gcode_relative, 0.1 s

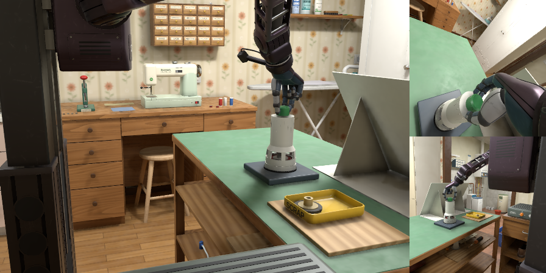R 495 -68 176, 0 -1 -100, 77 64 -1, 35, tips 12 15 104, 20 63 105, 5 63 105, -8 34 55, -18 33 48. Base. Camera 93 -977 334, 21 95 -23, 98 -21 0

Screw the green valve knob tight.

G91 G1 X-0.2 Y-0.4 Z-0.2 A-0.1 B-0.1 C4.8 S35.3
